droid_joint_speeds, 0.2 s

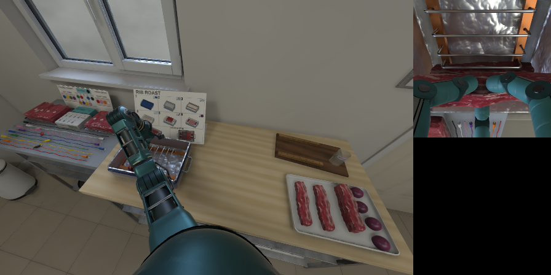R joints -35 51 72 -30 -102 -111, 577 312 134, 5 25 -97, -75 65 13, 20, tips 0 -15 150, 13 7 149, -21 12 153. Torso joints 604. Base. Head 0 47. Camera 110 0 699, 68 0 -73, 0 -100 0

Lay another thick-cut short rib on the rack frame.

[0.20, -0.35, 0.55, 0.42, 0.10, 0.10, 0.97, 0.000, 0.000, 0.000, 0.000, 0.000, 0.000, 0.000, 0.000, 0.000, 0.000, 0.000, 0.000, 0.00, 0.00, 0.00]
